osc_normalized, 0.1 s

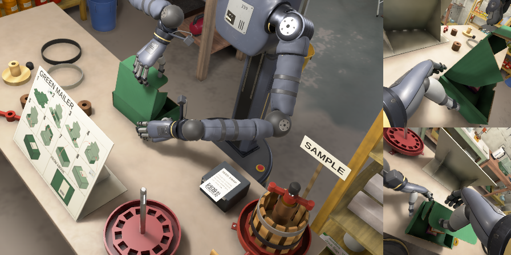R 523 36 229, -10 0 -100, 99 8 -10, 45, tips 15 17 124, 21 77 125, 4 77 125, -12 77 122, -27 80 109. L 539 82 59, -38 -69 -62, -91 41 10, 96, tips 15 12 123, 21 -105 124, 4 -106 126, -13 -107 122, -27 -102 103. Base. Camera 1146 917 1140, -47 -50 -73, -79 61 10

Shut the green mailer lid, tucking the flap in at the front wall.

[-0.044, -0.004, -0.067, 0.010, -0.034, 0.000, -0.16, -0.003, -0.009, 0.000, 0.000, 0.000, 0.000, 0.000, 0.006, 0.000, 0.000, 0.000, 0.000, 0.000, 0.000, 0.000, 0.000, 0.000, 0.000, 0.000, 0.000, 0.000, -1.00, 0.000, 0.000, 0.000, 0.000, 0.000, 0.000, 0.000, 0.000, 0.000, 0.000, 0.000, 0.000, 0.000, 0.000, 0.000, 0.000, 0.000, 0.000]
